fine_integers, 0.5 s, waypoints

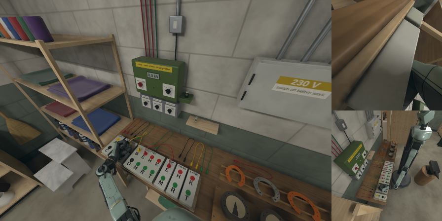R 572 -420 77, -41 -91 -10, 91 -41 3, 1, tips 22 41 129, 24 68 132, 8 54 76, -13 51 68. Base. Head -62 38. Camera 70 -76 839, 37 -70 -62, -88 -47 0
57165,-41985,7660,16139,10132,-14266,59,2208,4118,12904,2447,6824,13172,802,5350,7635,-1343,5050,6817,0,0,0,-10828,6638

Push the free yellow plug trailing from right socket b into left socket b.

57036,-41939,9361,16647,10731,-14040,629,2208,3841,12897,2347,7201,13143,802,5300,7985,-1345,5007,7096,-5,0,0,-10761,6668
